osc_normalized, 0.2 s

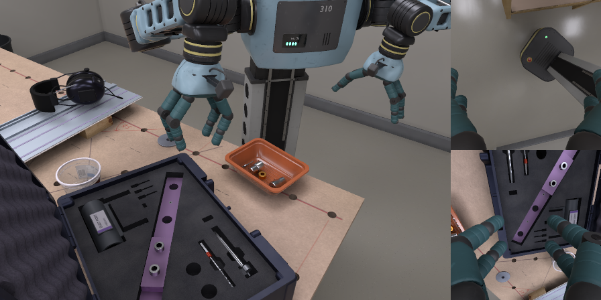R 549 -372 239, 15 -14 -98, 31 -93 18, 50, tips 19 -33 131, 19 33 131, -19 33 131, -19 -33 131. L 350 80 151, -6 -15 -99, -80 -58 14, 112, tips 19 82 121, 19 -82 121, -19 -82 121, -19 82 121. Camera 1071 -423 606, -78 16 -60, 19 98 2

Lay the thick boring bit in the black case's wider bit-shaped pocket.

done
